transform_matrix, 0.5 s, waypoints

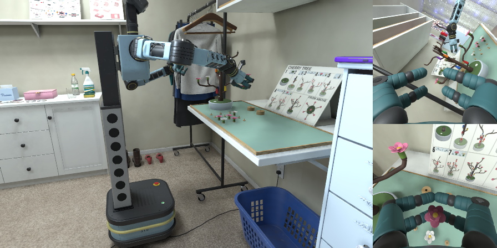R 625 -274 986, 75 25 -61, 31 -95 -2, 0, tips 19 -6 108, 19 6 107, -19 12 109, -19 -11 109. L 423 198 1097, 42 -89 17, -32 -32 -89, 24, tips 18 20 109, 19 -20 109, -19 -20 109, -19 20 109. Base. Camera -69 -1425 1168, 27 92 -29, 96 -29 -3
right matrix: 0.584 0.308 0.751 0.625 0.174 -0.951 0.255 -0.274 0.793 -0.018 -0.609 0.986; gripper: 0.000; thumb: 0.019 -0.006 0.108; index: 0.019 0.006 0.107; middle: -0.019 0.012 0.109; ring: -0.019 -0.011 0.109
left matrix: -0.851 -0.320 0.418 0.423 -0.317 -0.322 -0.892 0.198 0.420 -0.891 0.173 1.097; gripper: 0.024; thumb: 0.018 0.020 0.109; index: 0.019 -0.020 0.109; middle: -0.019 -0.020 0.109; ring: -0.019 0.020 0.109
base: 0.000 0.000 0.000

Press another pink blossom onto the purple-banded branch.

right matrix: 0.603 0.257 0.755 0.673 0.141 -0.966 0.216 -0.208 0.785 -0.024 -0.619 1.092; thumb: 0.019 -0.004 0.106; index: 0.019 0.003 0.105; middle: -0.019 0.005 0.104; ring: -0.019 -0.004 0.104
left matrix: -0.851 -0.320 0.417 0.423 -0.317 -0.321 -0.892 0.198 0.420 -0.891 0.172 1.097
